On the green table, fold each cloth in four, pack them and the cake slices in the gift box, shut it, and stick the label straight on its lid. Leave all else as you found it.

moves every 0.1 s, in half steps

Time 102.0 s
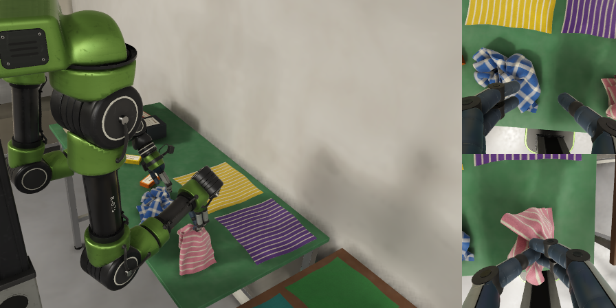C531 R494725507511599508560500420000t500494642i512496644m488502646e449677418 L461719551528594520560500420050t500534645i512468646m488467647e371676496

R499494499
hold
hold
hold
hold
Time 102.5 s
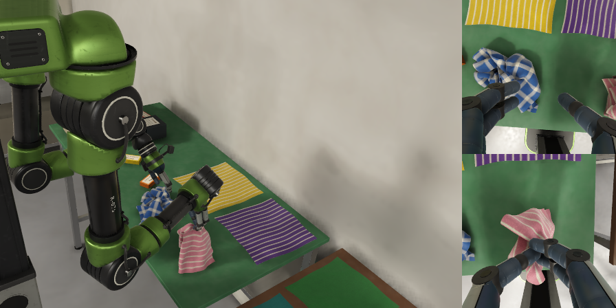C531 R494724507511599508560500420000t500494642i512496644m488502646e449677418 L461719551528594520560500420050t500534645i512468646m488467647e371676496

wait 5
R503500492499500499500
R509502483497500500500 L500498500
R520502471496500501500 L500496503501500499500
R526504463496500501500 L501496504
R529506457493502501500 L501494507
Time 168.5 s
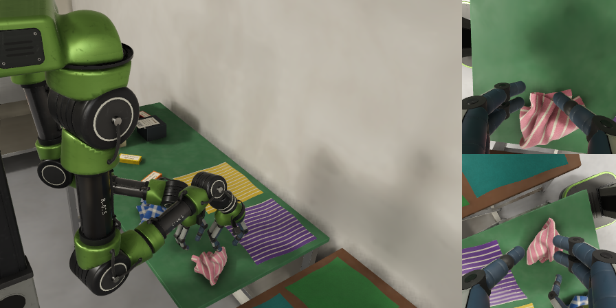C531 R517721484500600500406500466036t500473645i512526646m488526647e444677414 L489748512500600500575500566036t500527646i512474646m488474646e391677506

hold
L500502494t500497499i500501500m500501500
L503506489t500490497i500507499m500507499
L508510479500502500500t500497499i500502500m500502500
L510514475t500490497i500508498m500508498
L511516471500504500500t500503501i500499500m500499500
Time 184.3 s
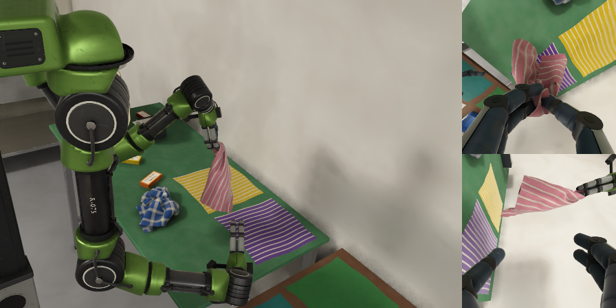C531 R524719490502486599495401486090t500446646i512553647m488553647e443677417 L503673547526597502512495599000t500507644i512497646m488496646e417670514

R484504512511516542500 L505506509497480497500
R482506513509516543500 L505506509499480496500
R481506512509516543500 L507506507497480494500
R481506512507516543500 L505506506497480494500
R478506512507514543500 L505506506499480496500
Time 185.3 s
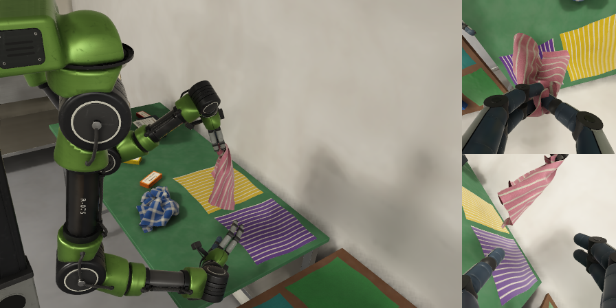C531 R517721495535489593550418471090t500446646i512553647m488553647e432676413 L507677551531595507482498598000t500507644i512497646m488496647e420669515

R470508511505514544500 L507506507499482496500
R470508511505514544500 L507506507499480496500
R470508511504512545500 L507506507500480494500
R470508511502512544500 L505506506500480494500
R470506511502512544500 L505506506502480493500
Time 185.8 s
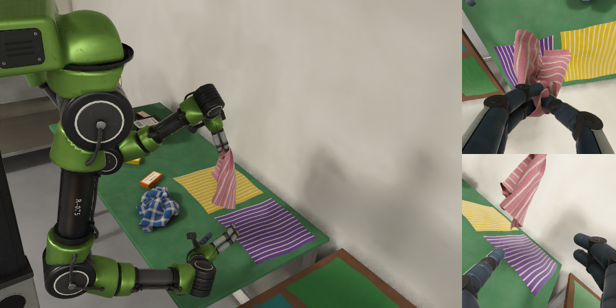C531 R512723497545498589569437464090t500446646i512553647m488553647e428675409 L508678552533594511470499595000t500507644i512497646m488496647e422668515

R467506511501512545500 L505506506503480494500
R467508511501510545500 L507506507503480494500
R467508511499510544500 L507504507503480494500
R467508511499510544500 L507506507503482494500
R464508511499512544500 L505506506503482494500
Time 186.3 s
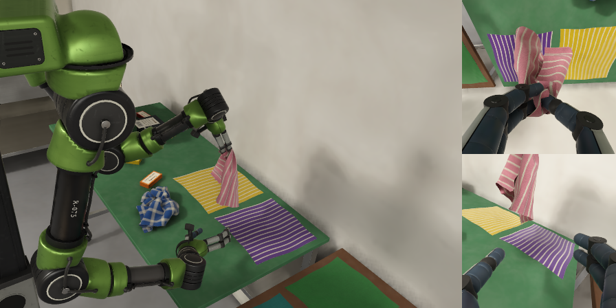C531 R505726500551516585583465457090t500446646i512553647m488553647e425674405 L511680554535592518455499589000t500507644i512497646m488496647e423667515

R463510512499512547500 L505506506503482494500
R461510511499510547500 L505506506502480493500
R463508512499510544500 L505506506502480493500
R466508510500508538500 L505506506502484496500
R474506507500508530500 L504504504502488496500
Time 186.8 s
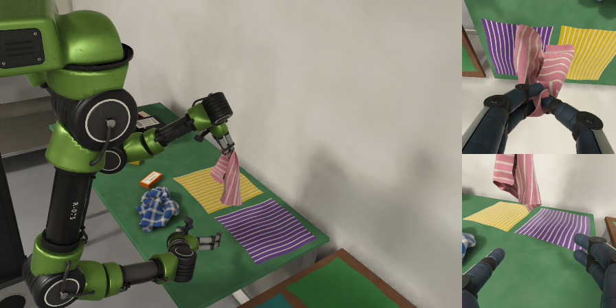C531 R498729502549534580586493450090t500446646i512553647m488553647e424673400 L512681556535590525443500582000t500507644i512497646m488496647e425667514

R483504505
hold
L499498499500498500500
hold
hold
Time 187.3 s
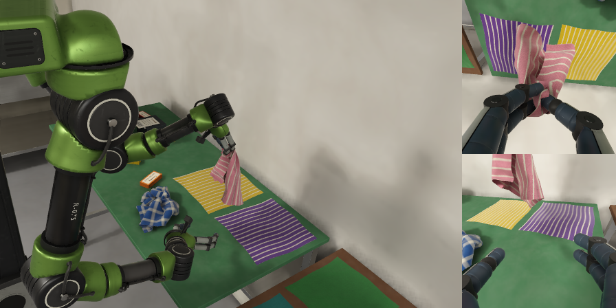C531 R496729503548537579585500448090t500446646i512553647m488553647e424673398 L513682556535590526440500580000t500507644i512497646m488496647e426666514

L497498500
hold
hold
hold
hold
hold
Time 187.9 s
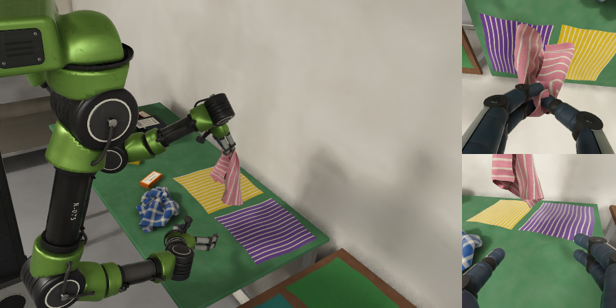C531 R496729503548537579585499448090t500446646i512553647m488553647e424673399 L513681556535590526440500580000t500507644i512497646m488496647e426666514

hold
hold
hold
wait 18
R497500506506500497500
R498502513512500495500
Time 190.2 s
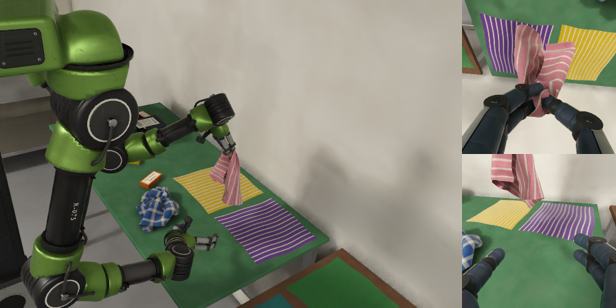C531 R496729503549536579585500448090t500446646i512553647m488553647e424673399 L513681556535590526440500580000t500507644i512497646m488496647e426666514

R498504521519502488500
R499504528523502484500
R497506532528502483500
R498506534529502481500
R497506535529502481500
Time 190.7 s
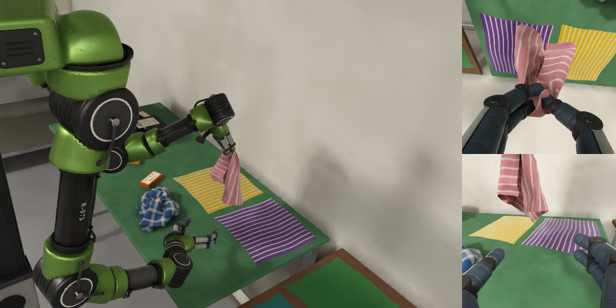C531 R496730509552517584585500447090t500446646i512553647m488553647e430674401 L513681556535590526440500580000t500507644i512497646m488496647e426666514

R497506535529504481500
R497506530525502486500
R499504523519502488500
R498502513512502492500
hold
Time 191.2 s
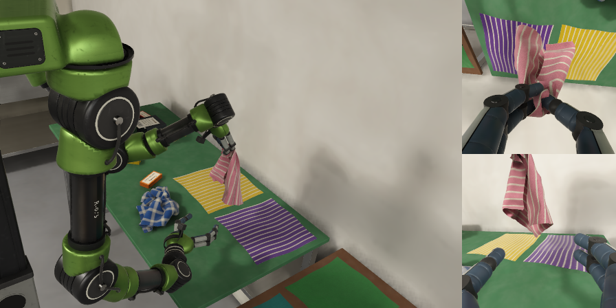C531 R496731515555498584584500445090t500446646i512553647m488553647e438677408 L513682556535590526440500580000t500507644i512497646m488496647e426666514

hold
R499498499
hold
hold
hold
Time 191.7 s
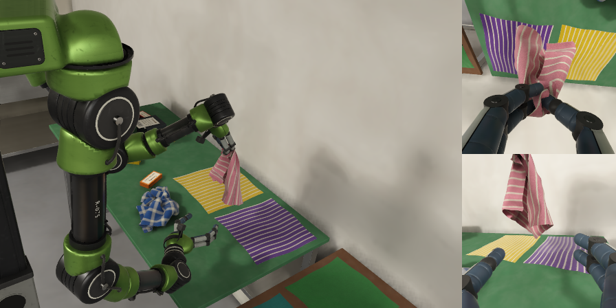C531 R496731515555497584584500445090t500446646i512553647m488553647e439677408 L513681556535590526440500580000t500507644i512497646m488496647e426666514

hold
hold
hold
hold
hold
hold
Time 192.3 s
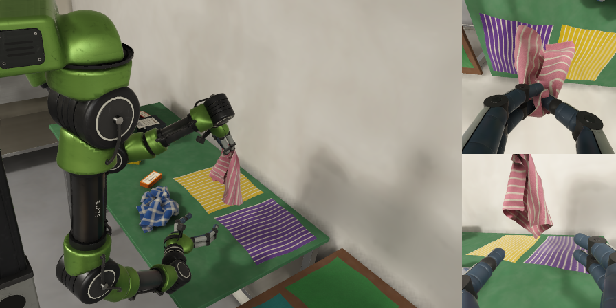C531 R496731515555497584584500445090t500446646i512553647m488553647e439677408 L513681556535590526440500580000t500507644i512497646m488496647e426666514

hold
hold
hold
hold
hold
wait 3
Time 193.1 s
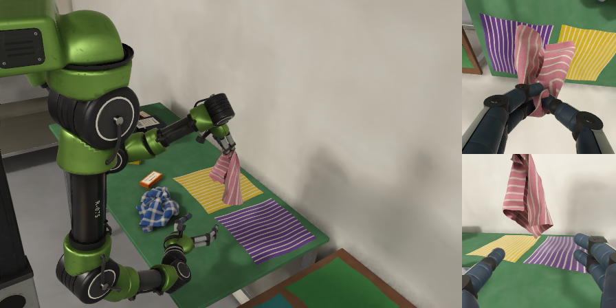C531 R496731515555497584584500445090t500446646i512553647m488553647e439677408 L513681556535590526440500580000t500507644i512497646m488496647e426666514

hold
hold
hold
hold
hold
hold
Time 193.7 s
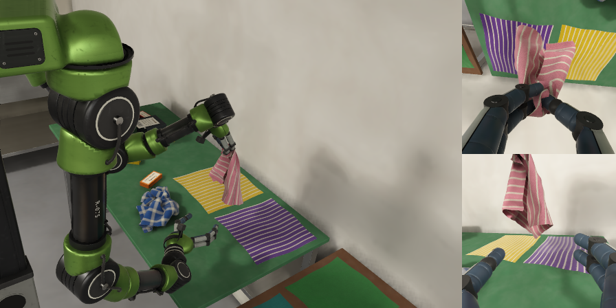C531 R496731515555497584584500445090t500446646i512553647m488553647e439677408 L513681556535590526440500580000t500507644i512497646m488496647e426666514

hold
hold
hold
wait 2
R501496510500502500500t500503500i500497500m500497500
R503492521500506500500t500506500i500495500m500496500
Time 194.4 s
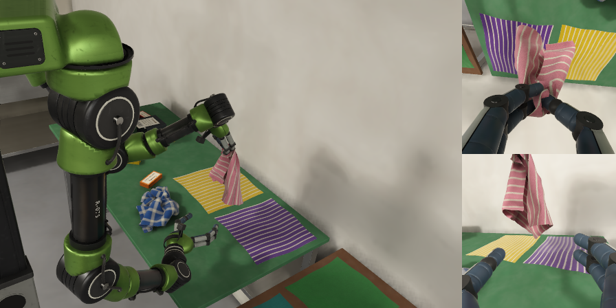C531 R496731516555497583583500445087t500447646i512552646m488552647e439677408 L513681556535590526440500580000t500507644i512497646m488496647e426666514

R508486539499512501500t500503500i500497500m500497500
R512482549499516501500t500508500i500494500m500494500
R516480556499520501500t500499500i500501500m500499500
R517482557499520501500i500501500m500501500
R522482556497522503500m500502500
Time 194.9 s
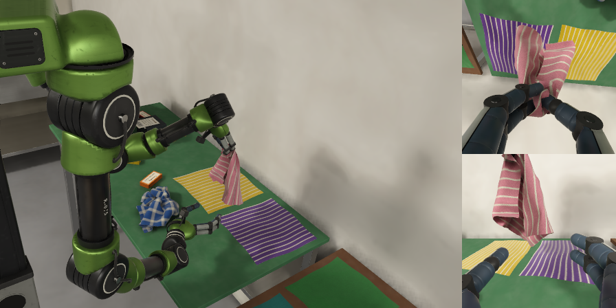C531 R500727525564498577577501436080t500451646i512549647m488548647e443677411 L513681556535590526440500580000t500507644i512497646m488496647e426666514

R524486553496522501500
R532490552496518501500
R535494550499512501500
R540494547499506501500
R542494546
